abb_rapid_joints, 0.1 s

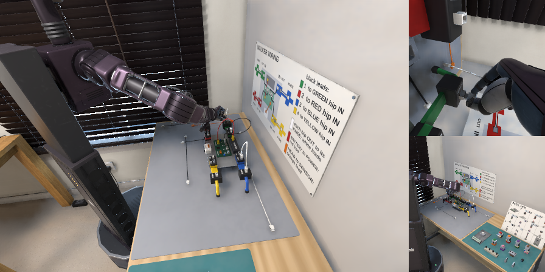R joints 18 72 -57 96 -38 -25 53, 494 -407 113, 59 -55 -58, 72 69 8, 2, tips 12 29 105, 13 49 105, 6 38 53, -9 36 47, -18 35 43. Torso joints 713. Base. Camera -259 -829 646, 64 49 -60, 56 -82 -8
MoveAbsJ [18.1,71.7,-56.5,95.9,-37.8,-25.2,53.2], vmax, fine, tool0;
g_MoveTo 1.6;
Set_thumb [12.2,29.0,104.5];
Set_index [13.2,48.8,105.5];
Set_middle [5.6,37.5,52.5];
Set_ring [-8.7,36.2,47.2];
Set_little [-18.1,34.8,42.7];
Set_torso [712.9];
Set_base [0.0,0.0,0.0];

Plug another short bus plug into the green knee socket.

MoveAbsJ [27.8,73.6,-65.6,97.7,-21.4,-25.0,35.4], vmax, fine, tool0;
g_MoveTo 0.0;
Set_thumb [20.0,50.2,95.4];
Set_index [17.6,27.4,95.6];
Set_middle [5.6,37.6,52.5];
Set_ring [-9.0,35.6,46.8];
Set_little [-17.8,34.8,42.6];
Set_base [-0.1,0.0,0.0];
